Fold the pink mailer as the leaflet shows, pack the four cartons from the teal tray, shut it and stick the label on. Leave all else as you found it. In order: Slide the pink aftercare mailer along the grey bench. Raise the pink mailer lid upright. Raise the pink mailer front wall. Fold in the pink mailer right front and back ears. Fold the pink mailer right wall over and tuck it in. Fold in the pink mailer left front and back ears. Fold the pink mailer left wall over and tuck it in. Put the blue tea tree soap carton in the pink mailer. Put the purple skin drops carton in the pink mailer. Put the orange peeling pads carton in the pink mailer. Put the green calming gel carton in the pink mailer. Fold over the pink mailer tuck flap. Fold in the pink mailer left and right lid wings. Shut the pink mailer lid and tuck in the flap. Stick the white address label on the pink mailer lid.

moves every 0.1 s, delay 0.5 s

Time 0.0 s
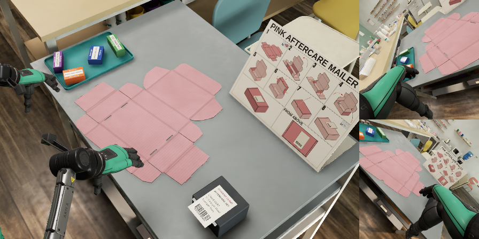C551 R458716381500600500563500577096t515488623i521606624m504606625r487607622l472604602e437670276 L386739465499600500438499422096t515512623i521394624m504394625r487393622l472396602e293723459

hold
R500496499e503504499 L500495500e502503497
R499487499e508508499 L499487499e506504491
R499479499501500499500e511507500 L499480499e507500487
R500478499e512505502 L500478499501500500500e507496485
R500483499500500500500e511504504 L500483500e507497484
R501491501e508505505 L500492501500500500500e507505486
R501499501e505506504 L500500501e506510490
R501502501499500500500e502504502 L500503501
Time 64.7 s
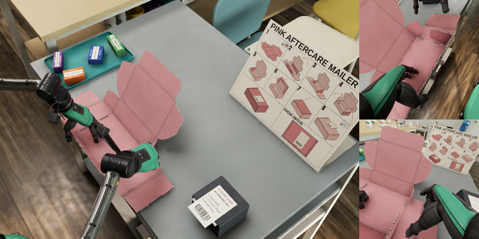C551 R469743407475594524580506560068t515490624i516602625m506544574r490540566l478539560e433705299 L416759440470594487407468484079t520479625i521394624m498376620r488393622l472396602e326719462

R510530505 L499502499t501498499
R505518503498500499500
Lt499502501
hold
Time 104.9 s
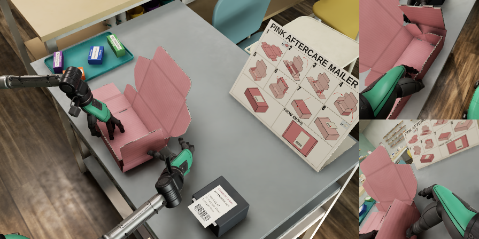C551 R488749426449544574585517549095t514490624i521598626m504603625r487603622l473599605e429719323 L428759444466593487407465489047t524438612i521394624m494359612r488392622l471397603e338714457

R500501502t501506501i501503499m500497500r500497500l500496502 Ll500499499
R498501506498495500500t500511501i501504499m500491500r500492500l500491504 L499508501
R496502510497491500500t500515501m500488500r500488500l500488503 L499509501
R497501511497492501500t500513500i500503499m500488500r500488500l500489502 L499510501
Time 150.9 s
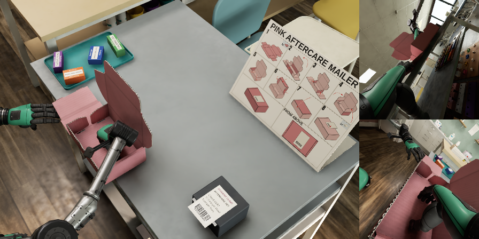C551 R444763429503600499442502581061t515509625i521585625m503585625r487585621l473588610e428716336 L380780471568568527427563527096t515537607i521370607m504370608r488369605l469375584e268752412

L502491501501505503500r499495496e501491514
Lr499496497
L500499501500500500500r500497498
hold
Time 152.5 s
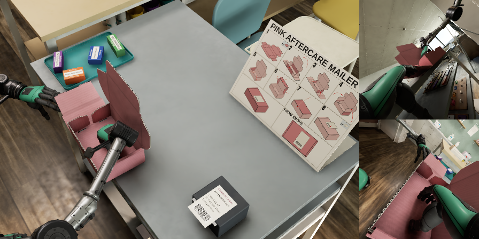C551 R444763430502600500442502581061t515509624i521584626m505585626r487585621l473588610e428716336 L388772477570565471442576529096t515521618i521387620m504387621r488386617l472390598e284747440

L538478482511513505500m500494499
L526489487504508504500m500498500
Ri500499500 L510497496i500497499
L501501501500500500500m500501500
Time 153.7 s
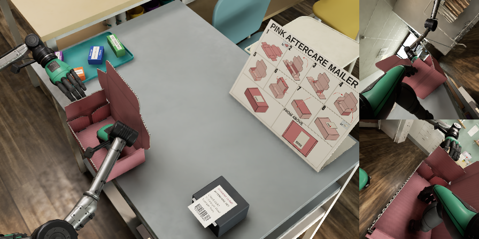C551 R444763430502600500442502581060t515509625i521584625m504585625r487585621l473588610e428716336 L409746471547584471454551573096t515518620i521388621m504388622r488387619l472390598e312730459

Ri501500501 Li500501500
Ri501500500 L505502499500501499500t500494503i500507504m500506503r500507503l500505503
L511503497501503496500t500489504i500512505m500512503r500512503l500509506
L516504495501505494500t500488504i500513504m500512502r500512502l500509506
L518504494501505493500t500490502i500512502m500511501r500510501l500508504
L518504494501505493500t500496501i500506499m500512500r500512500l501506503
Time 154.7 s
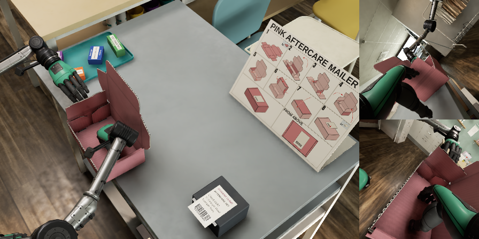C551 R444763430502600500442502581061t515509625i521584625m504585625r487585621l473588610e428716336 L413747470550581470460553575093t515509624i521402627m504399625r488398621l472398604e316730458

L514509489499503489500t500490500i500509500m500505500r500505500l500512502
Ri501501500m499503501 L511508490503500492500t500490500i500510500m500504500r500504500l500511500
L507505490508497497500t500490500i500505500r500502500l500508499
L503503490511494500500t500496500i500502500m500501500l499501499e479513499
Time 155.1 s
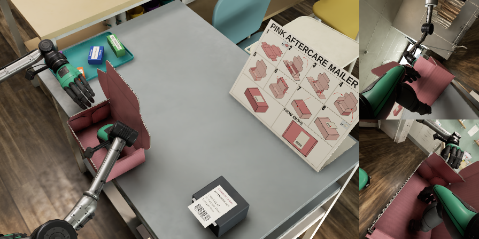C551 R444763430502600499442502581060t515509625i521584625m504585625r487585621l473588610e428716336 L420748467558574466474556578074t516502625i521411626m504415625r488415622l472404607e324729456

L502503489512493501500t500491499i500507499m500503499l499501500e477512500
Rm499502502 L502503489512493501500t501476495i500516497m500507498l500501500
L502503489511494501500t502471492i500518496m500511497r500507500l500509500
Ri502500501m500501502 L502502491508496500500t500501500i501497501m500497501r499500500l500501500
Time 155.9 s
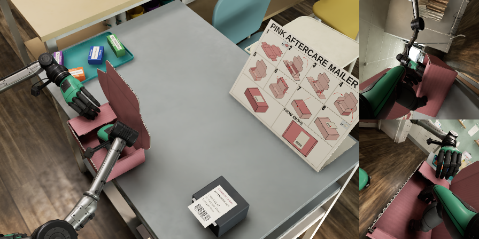C551 R444763430502600499442502581061t515509625i521585625m504585625r487585621l473588610e428716336 L426751458569571485475543587034t515479624i520431624m504430624r488425622l472422609e316737452

Lt502495499
Ri501503500 Lt502494499i500501500
Rm499504501 L502503500501499501500t502493499i500501500m500501500r500502500l500502500
L505504499507494505500t502489499i500504500m500502500r500504500l500504500
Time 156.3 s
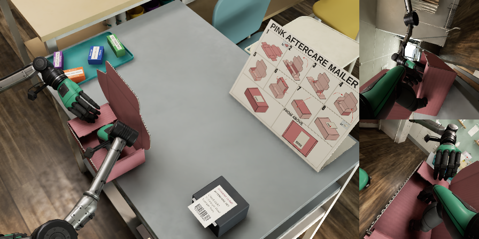C551 R444763429502600499442502581060t515509625i521583626m504584625r487585621l473588610e428716336 L426750456569572491473537589045t514485625i521424626m504426625r487425622l472423609e315737452

Ri501504500 L507505498514487509500t501490499
Rm498504501 L508506498518484510500i500504499
L509506498518484511500t501492499
L508506500511488515500t501492499
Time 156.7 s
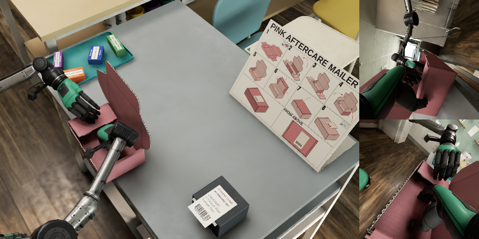C551 R444763429502600499442502581060t515509625i521583626m504584626r487585621l473588610e428716336 L426751456569572491473538589047t514485624i521421626m504425625r488425622l472423609e315737452

L507507502504491520500t501491499i500503500
L506508503501492523500t500488499i500505500m500502500r500502500l500502500
Ri502504500 L505509504500493522500
L504507503500495514500t501493499i500502500
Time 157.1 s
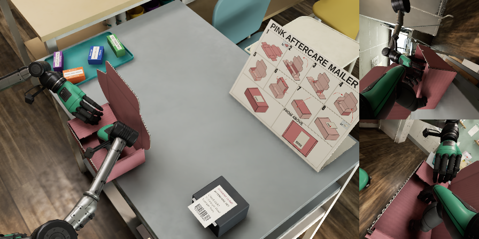C551 R444763429502600499442502581060t515509625i521584625m504585625r487585621l473588610e428716336 L427752457559578519453514587041t515482624i521424625m504427625r488429622l472427609e312735455

Rm499503502 Lt501497500m500499500
L501503501t501499500i500499500
Ri503504500 L501503501t501499500
Lt501499500i500498500
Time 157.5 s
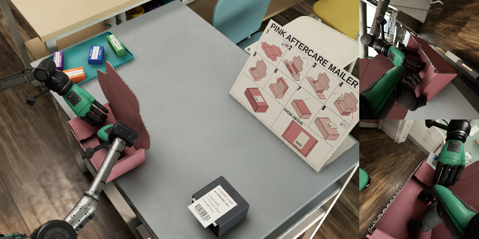C551 R444763429502600499442502581061t515509625i520584625m504585625r487585621l473588610e428716336 L428754458531589532441492581037t514479624i521426625m504428625r488430622l472428609e324728456

Rm499503502 Lt501496499i500501500
L501505502500499502500t502482496i500509499m500504499
Ri500502501 L501507503501499503500t502480495i500510498m500505498
L501508503501499503500t503479495i500512498m500506499r500502500l500502500
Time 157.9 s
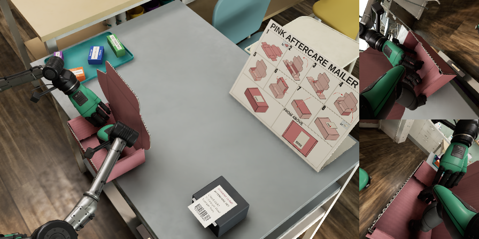C551 R444763429502600499442502581061t515509625i521585625m504585625r487585621l473588610e428716336 L428755458523592533440487579037t514479624i521427625m504428625r488431622l472428609e326727456

L502509502501499503500t503480495i500511498m500505499r500503500l500503500
Ri500502500m500504502 L502510501501499503500t503480494i500510498m500505499r500503500l500503500
Ri499502500 L502510500501499503500t503479494i500509498m500505499r500503500l500503500
L502510500501499503500t503479493i500508498r500503500l500503500
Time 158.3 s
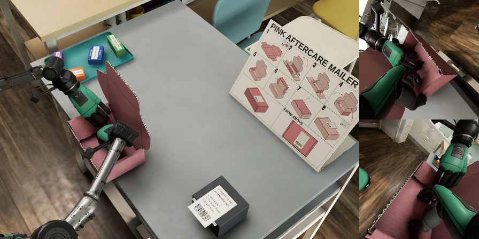C551 R444763429502600499441502581061t515509625i523586625m504585625r487585621l473588610e428716336 L428756459522592533439486578032t514476624i521427625m504430625r488431622l472428609e326727456

L502511501501499503500t504477492i500508498m500504499
L502511501500500503500t504476491i500508498r500502500l500502500
Ri499501500 L502510502498501502500t505474491i500509498m500505499
Rm501504502 L501509504491504496500t505473490
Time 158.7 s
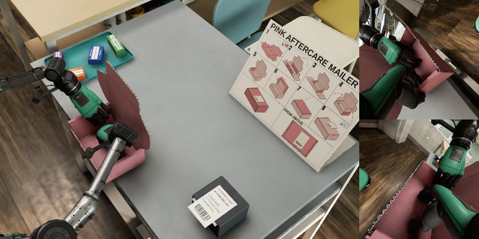C551 R444763429502600499441502581061t515509625i522585626m503584625r487585621l473588610e428716336 L428758460518591536439482577019t514470622i521435624m504436623r488434622l472432609e327727456

L499508506483507490500
Rm502505501 L498507507480509488500t505472489i499510497m501506498
L498506507479510487500i499513496
Ri498500500 L499504506479509487500i500516494m501509496
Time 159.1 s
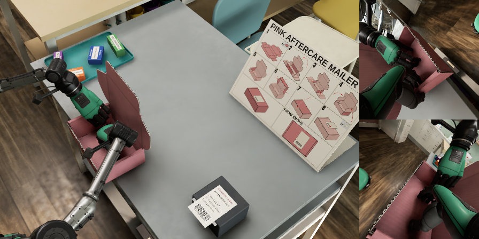C551 R444763429502600499442502581061t515509625i522586626m503585625r487585621l473588610e428716336 L428758460516591537439480576019t514470623i521436624m504437623r488437622l472434609e328726456

L500503505481508488500
L501503503489505493500i500517494m500511495r500506498
hold
Ri497499500 Lt503477490i499519493m500512494
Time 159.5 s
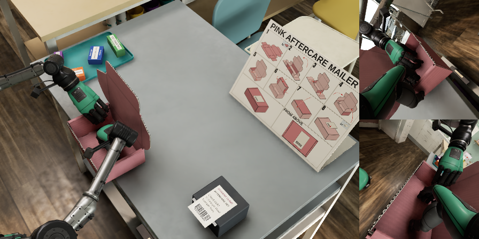C551 R444763429502600499441502581061t515509625i522585625m503584625r487585621l473588610e428716336 L427758461533593513446507584015t515465622i520434625m504436624r488437622l472435609e323730456

hold
L502503500498500500500t503475489i498519493m501512494r501504498
Rm501504502
L502504499503498503500t504474488i499520492m500513494r501505498
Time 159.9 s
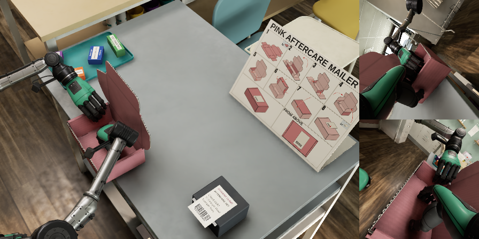C551 R444763429502600499441502581061t515509625i522586625m504585625r487585621l473588610e428716336 L427758462546588491456531584013t516463621i522434625m504436624r487437622l472435609e323731454

Ri499499500 L503505497512494509500t504473487m500513494r500506498
Ri499499500 L504507495518492514500
Rm501505502 L505509494520491515500
Ri499498501 L505512495521490516500t504471486i499517494m501510495r501503499
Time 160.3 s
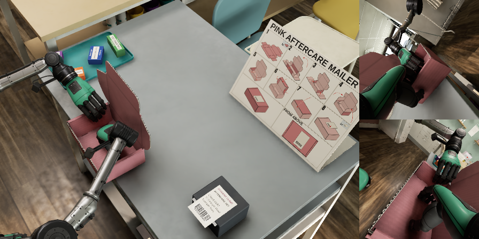C551 R444763429502600499441502581061t515509625i520586625m504585625r487585621l473588610e428716336 L427758462546588491456532584012t515463621i521435625m504436624r488437621l472435609e323731454

L505515495521490516500t504469484i499515495m501509496r501500500
Ri500498501 L503514498t505466483i500512496m501508497r500498501
L500511503495502499500t505463481i500512496m500504500r500499501
L497508506483508491500
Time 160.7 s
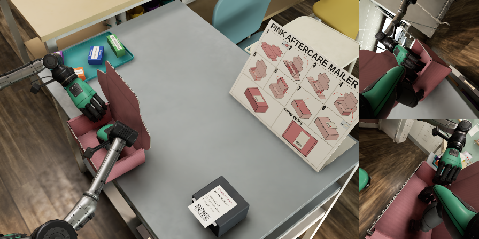C551 R444763429502600499442502581061t515509625i520585625m504585625r487585621l473588610e428716336 L427757462534593512446508584011t515464622i521437624m504439623r487440620l472435609e323729456

Ri500497500 L497506507479509487500
L498504506478509487500t506466482i500515494m500506498r500499500
Ri500498500 L499502505478510486500t505469484i500517493m500508497
L500501503483508489500t505471485m501509496r500503499
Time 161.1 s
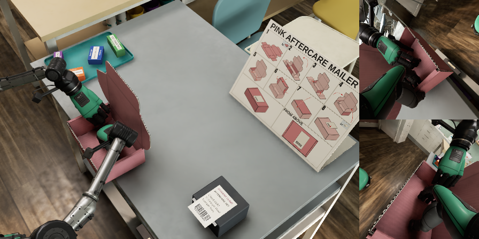C551 R444763429502600499442502581061t515509625i520586626m504585625r487585621l473588610e428716336 L428758460519592535439483578013t515469623i520441622m505441621r488440620l472435609e326727457

Ri500498500m500506502 L501500500492504494500t505474487m501509496r500505498
Lt505472486i499518493m501512496r500507497l500503500
hold
Rm499507502 Lm500512495l501503499
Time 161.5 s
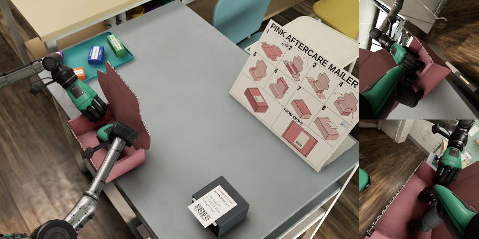C551 R444763429502600499442502581060t515509625i521584625m505584625r487585621l473588610e428716336 L426758462539592502450519585010t515462621i521438624m504438623r488438621l472435609e322731455

L503501497503498503500r501506498l501503499
Ri500498500 L504503496511495509500
Rm499507502 L504505494517492513500
L505508494519491514500
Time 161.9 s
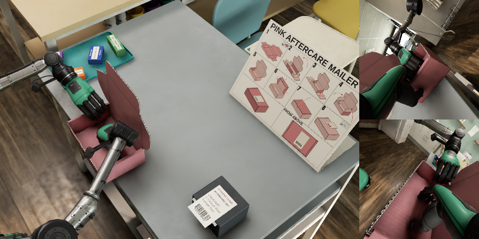C551 R444763430502600499441502581060t515509625i521584625m505584625r487585621l473588610e428716336 L426758462546588491456531584004t515460621i522442623m505441623r488440621l472436609e323731455

Rm499507502 L505511494519491514500
L505513494519491514500t505468483r500503500
Rm499507502
Ri501498501 L501510500495502499500t506464481i498512495m500505499r500501500
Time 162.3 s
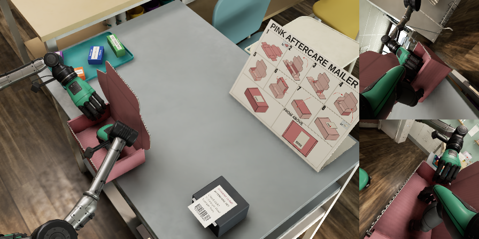C551 R444763429502600499441502581060t515509625i521585625m505584625r487585621l473588610e428716336 L426758462539592503450518585004t515461621i522443623m505443623r488442620l473438609e323730456

L499507503484507492500t506464480r500502500
Ri502498501m499508502 L499505504480508488500
L500504504484507490500t506465481i499513494m500506497r500504499
Ri502498500
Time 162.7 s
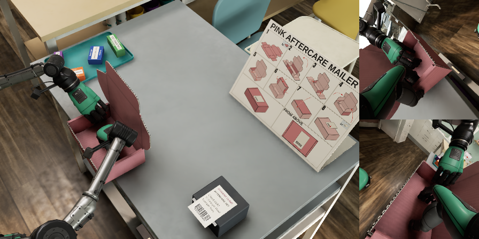C551 R444763429502600499442502581061t515509625i520585625m504584625r487585621l473588610e428716336 L427758461520592534440484578004t514464623i522446622m505445622r488444620l473439608e326726457

Lt506468482i499516492m500509495
L503504499499500500500
Ri501497500
L503505499502499497500t504474488i499511495m501506497
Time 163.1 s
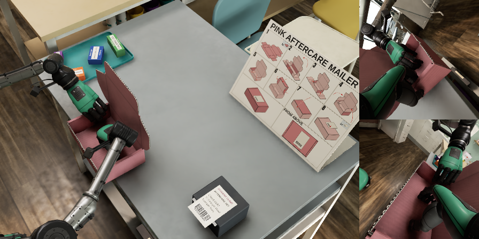C551 R444763429502600499442502581061t515509625i521585626m504585625r487585621l473588610e428716336 L426758462534593512446509584004t514462622i521444623m504443624r488442621l473439608e322729457

L503506500508498491500t503482493i499507497m501504498r501504498l499499500
L504507500512498487500t502488496i499504499m501503499
Rm498507502 L505508501513498486500t502491497i500502499r500504498
L506509502514498485500t501494499m500503499l500499501
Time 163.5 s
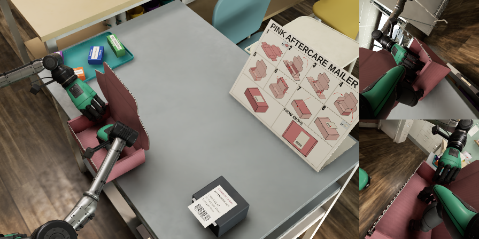C551 R444763429502600499442502581061t515509625i521585625m504585625r487585621l473588610e428716336 L426758462536593508448513585004t514461622i521443623m503443623r487442622l473439608e322730456

L506509503514497485500t500495499i500502499m500502499r500503499
L506509502511498487500t499495499i499500500m500501499r500502499
L505510503508499490500t499495499i500499501r500501500l500501500
L504512503505499493500t499495499m500499500
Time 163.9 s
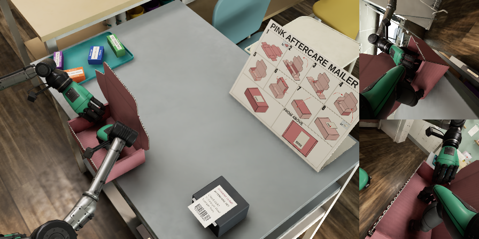C551 R444763429502600499442502581061t515509625i521585625m504585625r487585621l473588610e428716336 L427758462548585521448509585005t515462622i521443623m505442624r488442621l473438608e316733456

L503513502504500494500t500494499m500501501
Rm499507502 L502514502503500496500m500502500l500501500
Lt501493498m500500501
hold
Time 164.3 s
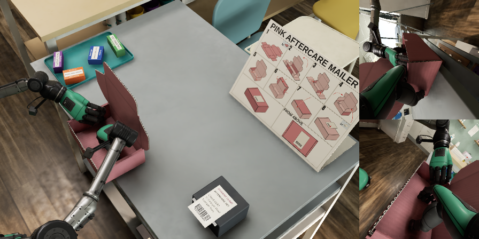C551 R444763429502600499442502581061t515509625i521585625m504585625r487585621l473588610e428716336 L429760463563568536447504585007t515465623i521443623m505443623r487444621l473437609e308738453

Rm500506502 Ll500501500
hold
R501511499497500499500 L502510502t502487495i500503499m500502499
R501505499499500500500 L502504501501500499500t503478491i499508497m500504498r501502499l500502500
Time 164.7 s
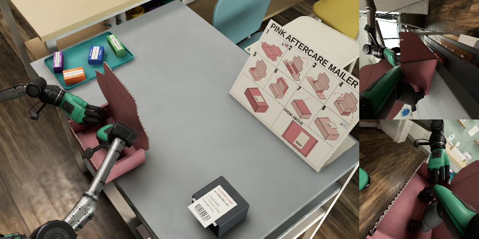C551 R444763429502600499442502581061t515509625i521585625m503585625r487585621l473588610e428716336 L429761463567563540446503584007t515465624i521442624m505443624r487443621l473439609e306740451

R498502504499499500500i500498501 L499501504500499499500t504476490i499509497m500505498r501503499
R495502512499498500500i499499500m500506501 L495500510500499498500m500506498
R492502517499497500500i499502500 L490501516501498498500t503477490i500509497l500502499
R490502518499496499500 L488501518501497498500t503476490i500510496m500507497
R492502514m500503500 L490501514500497499500l500501500
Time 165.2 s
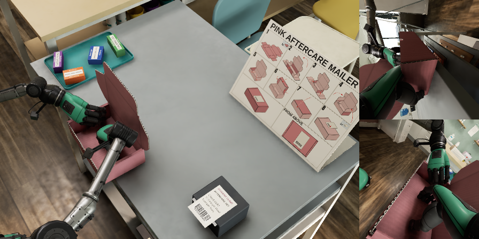C551 R444763429502600500442502581061t515509625i522584625m503585625r487585621l473588610e428716336 L429761463566564540446503584007t514464623i521443624m504443624r487443621l473439609e306740451

R497502507499499500500
R500502501m501501500
hold
Rm501500500
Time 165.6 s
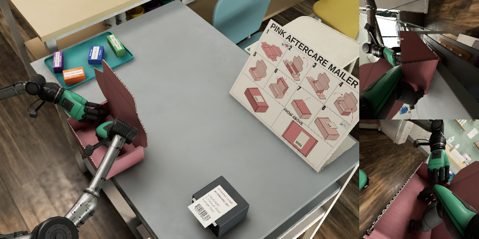C551 R442763433501600501440500580061t515509625i521583626m504587626r487585621l473588610e427716339 L427761467565564541444503583005t515462623i521443624m504443625r488442621l473441609e303740452

Rm501499500 B502500500
Rm500498500 B506500500
B512501500
Rm500497500 B519502500
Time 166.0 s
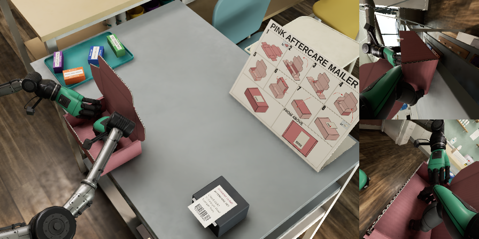C551 R440763437502600500438501578062t515509625i521585626m504588626r487585621l473588610e425715344 L424761470564564543442503581004t515462623i521443624m504443625r488442622l472441609e301739453

L502502502500500499500 B524502500
Rm500497500 B529502500
B532502500
Rm500498500 L501501501 B535502500
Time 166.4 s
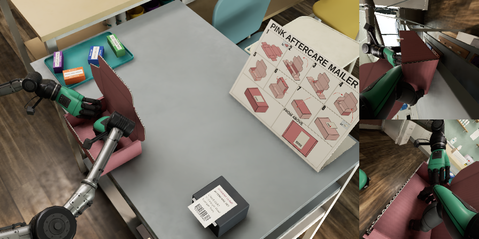C551 R441763438502600500438501578062t515509625i521584626m504588626r487585621l473588610e427715345 L425760471564564543442503581004t515462623i521443624m504443625r488442622l472441609e303739455

B536502500
B536503500
B534503500
Lm500508497r500505498l501502499 B532502500
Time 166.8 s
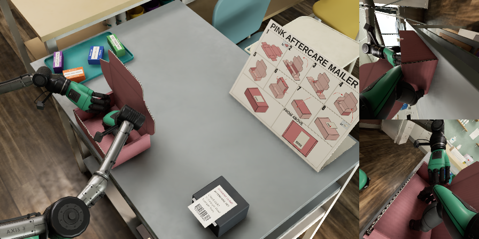C551 R449763445502600500438501578061t515509625i521585626m504585626r487585621l473588610e436715353 L434760479564564543442503581004t515462623i521443624m504443625r488442622l472441609e312739463

Ri500500499 B528502500
Rm499499500 B523502500
Ll501500500 B517501500
B510500500
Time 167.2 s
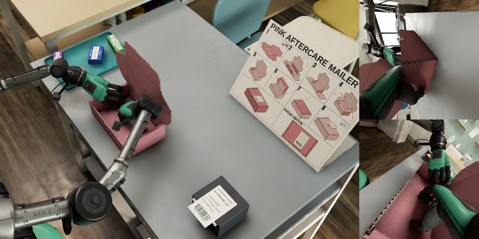C551 R461763456502600500438501578060t515509625i521585626m504584625r487585621l473588610e448715363 L446761489564564543442503581004t515462623i521443624m504443625r488442622l472441609e324739473

Ri500500501
hold
hold
Rm501500500
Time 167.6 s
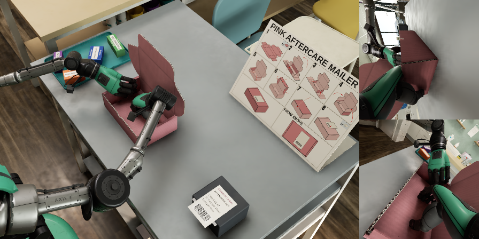C551 R470763463502600500438501578060t515509625i521585625m504584625r487585621l473588610e455715370 L454761496564564543442503582004t515462623i521443624m503443625r487442621l473442609e331739480

hold
Lm501508496l499500500
hold
hold
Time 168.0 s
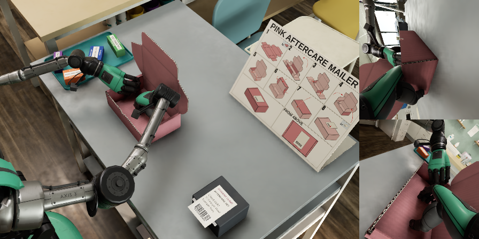C551 R471763464502600500438501578060t515509624i521585626m503584625r487585621l473588610e456715371 L455761497564564543442503581004t515462623i521443624m503443625r487442621l473441609e332739480

R500479498499503500500t500503500i500497500m500497500r500497500l500498500 L501499500499501502500t502483493i499507497m500506497r500503499
R501459495498506499500t500505500i500496500m500495500r500495500l500496500 L501498499497502503500t500495498i500502499m500502499r500501500
R503450493497507499500i500496500m500495500r500495500 L501497498497502503500t500501500i500499500m500499500r500499500l500499500
R504454487497506500500t500504500i500496500m500495500r500495500l500497499 L500492498496502504500t500501500i500499500m500498500r500498500l500498500
R515463471498504500500t500506500i500496500m500498500l500496500 L496474497490503510500t500501500i500498500m500498500r500497500l500497500
R527474454499503500500t502524495i500487498m500494498e514491463 L491456497483503516500t500502500i500498500m500497500r500497500l500497500
